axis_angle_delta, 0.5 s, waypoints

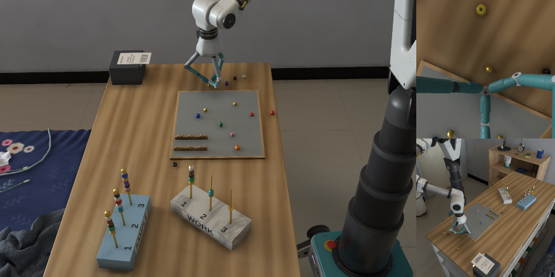R 456 -466 813, 0 0 -100, -98 18 0, 10, tips 0 -12 167, 10 6 167, -9 5 167. Base. Camera 552 836 1729, -5 -75 -66, -100 9 -4

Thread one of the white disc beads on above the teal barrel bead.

position: 1.1 13.4 3.6; rotation: -0.02 0.12 -0.99 1.2; gripper: 0.0; thumb: 0.0 0.1 -0.1; index: -0.3 -0.1 -0.1; middle: 0.3 -0.1 -0.1
base: 0.0 0.0 0.0
